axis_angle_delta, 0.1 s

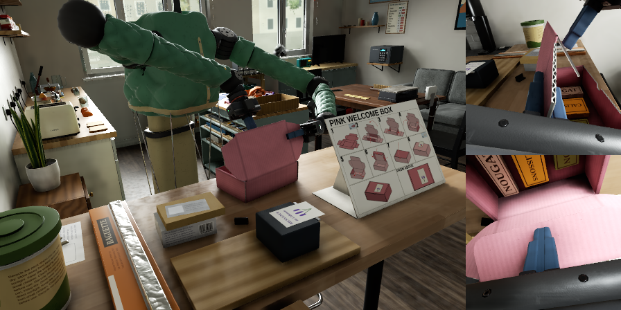R 665 -140 188, 59 -6 -81, 12 99 2, 0. L 728 -35 166, -9 -100 -1, -94 9 -34, 2. Base. Camera 1420 -913 526, -70 62 -36, 68 73 -5

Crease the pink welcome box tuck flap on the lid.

right position: -0.7 -0.6 0.2; rotation: 0.72 -0.27 -0.64 4.6
left position: 1.2 -0.1 0.2; rotation: 0.00 1.00 -0.07 7.9; gripper: 0.0
base: 0.0 0.0 0.0
